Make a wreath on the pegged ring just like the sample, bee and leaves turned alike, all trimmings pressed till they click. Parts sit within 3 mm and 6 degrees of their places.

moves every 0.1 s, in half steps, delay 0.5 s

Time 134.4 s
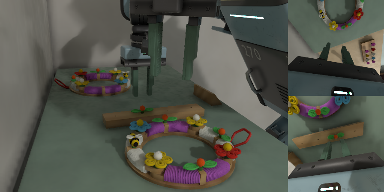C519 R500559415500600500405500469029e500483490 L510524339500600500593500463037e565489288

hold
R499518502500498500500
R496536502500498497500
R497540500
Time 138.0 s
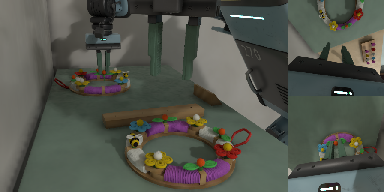C519 R466557465501600500404501474013e509488527 L510524339500600500593500463037e565489288

hold
hold
R500508500
R500518503
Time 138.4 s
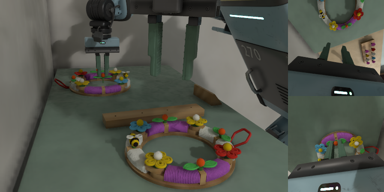C519 R465560466500600500403500474013e509489528 L510524339500600500593500463037e565489288

R500520503
R500518503
R500518500
R500522500
R500524500e495506493
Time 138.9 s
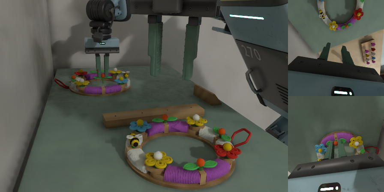C519 R465561466501600500403500474013e509490528 L510524339500600500593500463037e565489288

R500522500e497504495
R500518500
R500518500498500499500
R500506500
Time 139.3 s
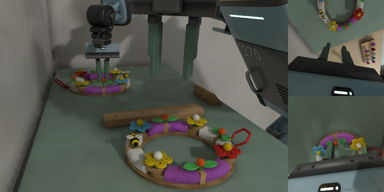C519 R465565467500600500403500474013e508492528 L510524339500600500593500463037e565489288

R500494500
R500490500
R500490500
hold
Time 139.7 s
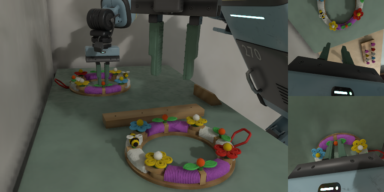C519 R466567467500600500403501474013e508492527 L510524339500600500593500463037e565489288

hold
R500498500
hold
hold
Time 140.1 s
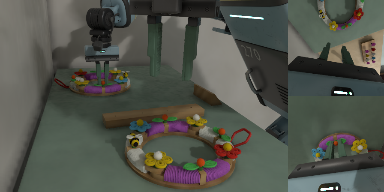C519 R465567467501600499403501474013e508492527 L510524339500600500593500463037e565489288

R500502500
R500506500502500501516
R500506500
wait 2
R500498500
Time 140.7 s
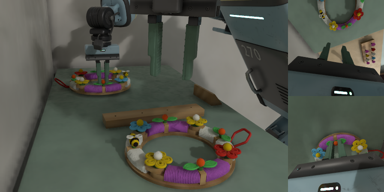C519 R466566467501600499403501474013e508492528 L510524339500600500593500463037e565489288

R500480500
R502458501
R505436507
R510420516e517460517
R521412534
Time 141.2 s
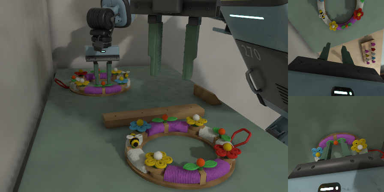C519 R466567467501600500403501474029e508492527 L510524339500600500593500463037e565489288

R532412553
R543424570
R550438581
R555454590
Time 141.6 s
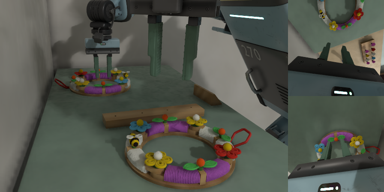C519 R466559467501600500403500474029e509489529 L510524339500600500593500463037e565489288

R558470596
R560486600e583520572
R560496600e585534566
R561500598e589548562
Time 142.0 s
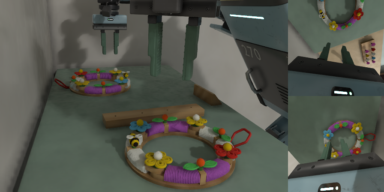C519 R472540478500600500403500474029e518481539 L510524339500600500593500463037e565489288

R560500600
R558500599
R558502596503500500500
R551502582
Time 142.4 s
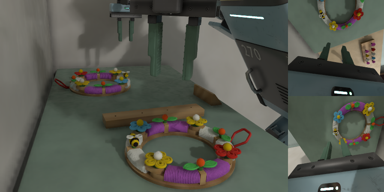C519 R485533498500600499403500474029e535484556 L510524339500600500593500463037e565489288

R541500566e564532517
R528500547e548516509 Le502496501
R518500531
R510502516
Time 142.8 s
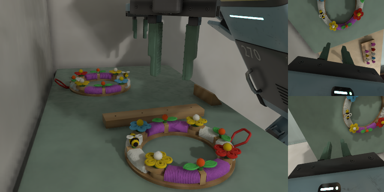C519 R498533519500600499403500474029e556495568 L510524339500600500593500463037e565489288

hold
hold
hold
hold
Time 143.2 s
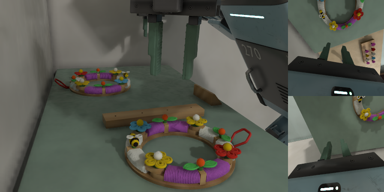C519 R508533533500600500404500474029e570502571 L510524339500600500593500463037e565488288

hold
hold
hold
hold
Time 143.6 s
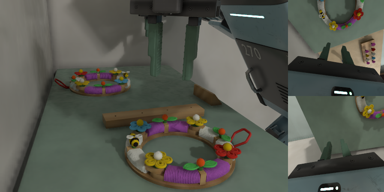C519 R509533535500600500404500474029e572503571 L510524339500600500593500463037e565488288

hold
hold
hold
hold
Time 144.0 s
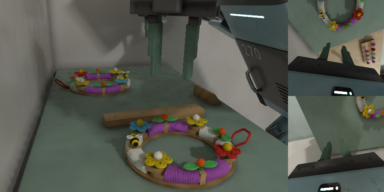C519 R509533535500600500404500474029e572503571 L510524339500600500593500463037e565488288

hold
hold
hold
hold
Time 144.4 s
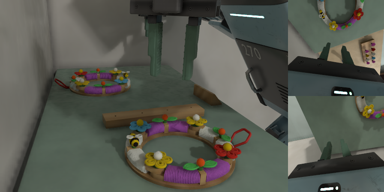C519 R509533535500600500404500474029e572503571 L510524339500600500593500463037e565488288

done
